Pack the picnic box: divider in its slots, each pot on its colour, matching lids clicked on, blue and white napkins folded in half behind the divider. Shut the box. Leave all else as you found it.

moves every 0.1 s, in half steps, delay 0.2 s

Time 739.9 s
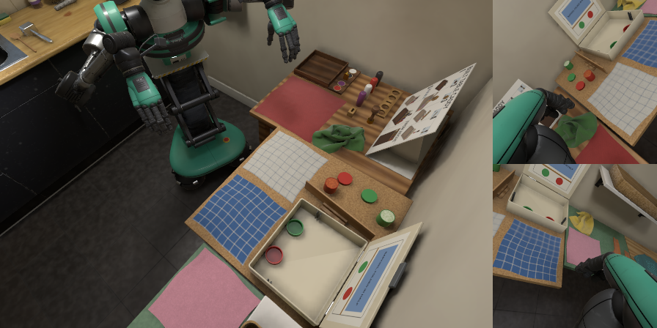C557 R425646396501600500549500413096t515488623i521606624m504606625r487607622l472604602e343647431 L518643464500600499452501588096t515512623i521394624m504394625r487393622l472396602e529641554

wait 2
R503500503503500497500
R507502508506500492500
R510506514509500487500e487502504
R514506519513502482500e476500505
R516506527520502475500e477502507
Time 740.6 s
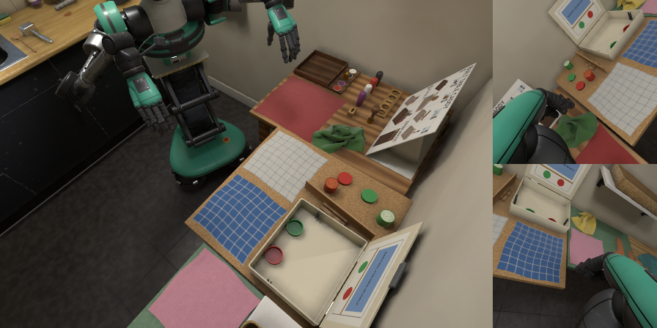C557 R426647397506600504549500413096t515488623i521606624m504606625r487607622l472604602e342647432 L518643464500600499452501588096t515512623i521394624m504394625r487393622l472396602e529641554

R520506534527504471500e475504507
R522502539534506467500e469500509
R522500548539508464500e466504512
R522492554547510459500e463504515
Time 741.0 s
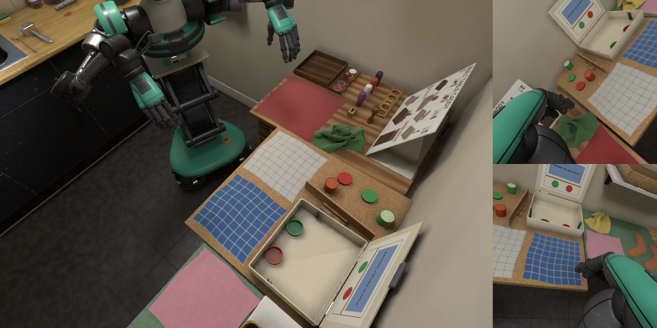C557 R431648405525594521547507412096t515488623i521606624m504606625r487607622l472604602e337647433 L518643464500600499452501588096t515512623i521394624m504394625r487393622l472396602e529642554

R522482560556512457500e457502517
R518474563566516456500e456504519
R516462562575520456500e454502522
R511448559583522455500e451496525
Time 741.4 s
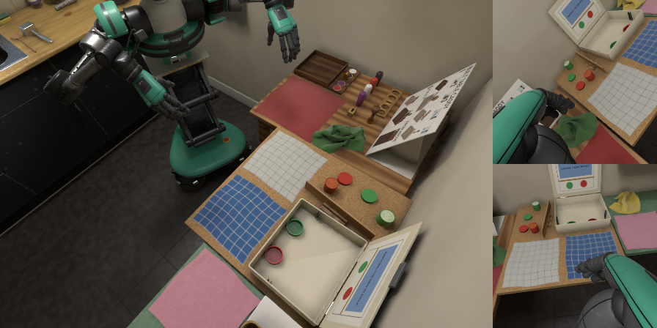C557 R437644418553569550544527415096t515488623i521606624m504606625r487607622l472604602e329648436 L518643464500600499452501588096t515512623i521394624m504394625r487393622l472396602e529642554

R505440553592524457500e448496528
R497430540603528460500e447494532
R490422524612530461500e451490533
R483422507619530464500e447488538
